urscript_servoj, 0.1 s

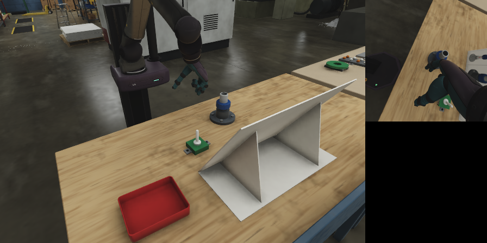R joints -20 33 -16 79 24 81 -83, 502 106 1018, -25 -39 -88, 0 91 -41, 92, tips 15 -6 124, 24 100 125, 6 101 125, -10 41 66, -21 39 59. Torso joints 660. Base. Camera 1182 -214 1374, -76 33 -56, 42 91 -4
servoj([-0.3441, 0.5771, -0.2795, 1.3772, 0.4127, 1.4108, -1.4535])
rq_move(11)
set_thumb([0.015, -0.006, 0.124])
set_index([0.024, 0.100, 0.125])
set_middle([0.006, 0.101, 0.125])
set_ring([-0.010, 0.041, 0.066])
set_little([-0.021, 0.039, 0.059])
set_torso([0.660])
set_base([0.000, 0.000, 0.0000])

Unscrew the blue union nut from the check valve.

servoj([-0.3704, 0.5305, -0.2768, 1.4368, 0.5041, 1.2549, -1.3332])
rq_move(13)
set_index([0.024, 0.099, 0.125])
set_ring([-0.010, 0.040, 0.066])
